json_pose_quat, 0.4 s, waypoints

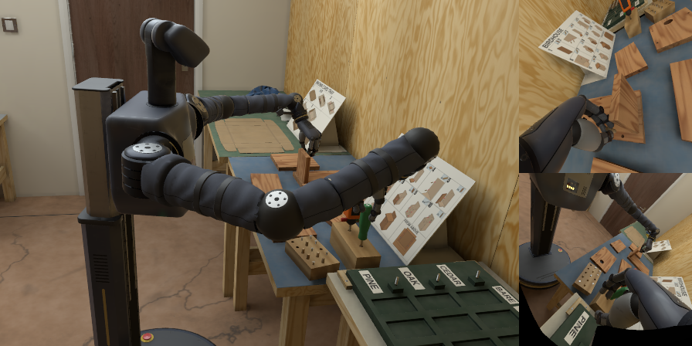R 562 -185 253, 0 0 -100, -46 89 0, 30, tips 15 25 124, 24 70 125, 7 69 125, -10 40 66, -21 39 60. L 486 595 95, 0 -1 -100, -72 70 -1, 0, tips 15 -38 124, 24 -54 125, 6 -53 125, -10 -41 63, -21 -39 57. Base. Camera 326 -1113 723, -1 92 -39, 100 4 6
{"right": {"position": [0.562, -0.185, 0.253], "rotation": [0.001, -0.235, 0.972, 0.000], "gripper": 0.030, "thumb": [0.015, 0.025, 0.124], "index": [0.024, 0.070, 0.125], "middle": [0.007, 0.069, 0.125], "ring": [-0.010, 0.040, 0.066], "little": [-0.021, 0.039, 0.060]}, "left": {"position": [0.486, 0.595, 0.095], "rotation": [0.000, 0.389, -0.921, 0.003], "gripper": 0.000, "thumb": [0.015, -0.038, 0.124], "index": [0.024, -0.054, 0.125], "middle": [0.006, -0.053, 0.125], "ring": [-0.010, -0.041, 0.063], "little": [-0.021, -0.039, 0.057]}, "base": [0.000, 0.000, 0.000]}

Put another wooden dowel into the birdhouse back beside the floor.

{"right": {"position": [0.562, -0.186, 0.252], "rotation": [0.001, -0.235, 0.972, 0.004], "thumb": [0.015, 0.024, 0.124], "ring": [-0.010, 0.041, 0.066]}, "left": {"position": [0.486, 0.600, 0.063], "rotation": [-0.001, 0.390, -0.921, 0.002], "thumb": [0.015, -0.040, 0.124], "index": [0.023, -0.052, 0.125], "middle": [0.006, -0.052, 0.125], "ring": [-0.010, -0.040, 0.063], "little": [-0.021, -0.039, 0.056]}, "base": [0.000, 0.000, -0.001]}
